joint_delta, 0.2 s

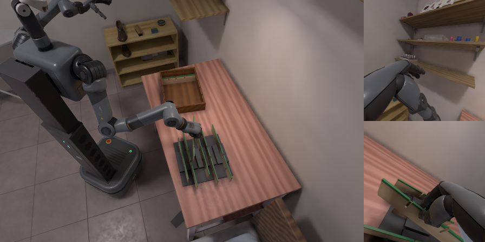R joints -24 12 62 114 23 -72 7, 140 -709 167, 2 -6 -100, 45 -89 6, 0, tips 16 38 123, 24 54 125, 6 54 124, -13 42 57. L joints 33 62 -11 125 -130 49 -100, 556 64 498, 40 -74 -54, -90 -21 -38, 96, tips 17 13 122, 29 -106 123, 6 -107 125, -18 -107 121. Torso joints 739. Base. Camera -440 -927 1187, 51 26 -82, 43 -90 -2

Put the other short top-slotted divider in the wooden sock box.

R558463443531339465622500t504529486i499484493m500487493r500500500 B500500500
